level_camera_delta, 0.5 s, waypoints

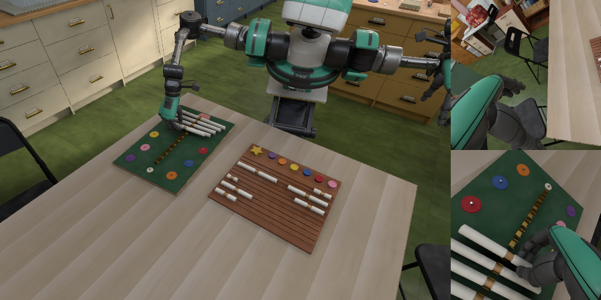R -180 703 861, 17 94 29, -43 34 -84, 10, tips 14 35 125, 24 60 125, 7 60 125, -10 43 56, -22 42 51. L 602 442 625, 0 100 0, 8 0 100, 96, tips 15 12 123, 21 -106 124, 4 -106 125, -13 -107 122, -28 -104 102. Base. Camera 760, 1 70 71, 100 -2 0

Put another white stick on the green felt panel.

R500511500500503498490t503517494i498492497m499491496r500499500l501499501 L500500500
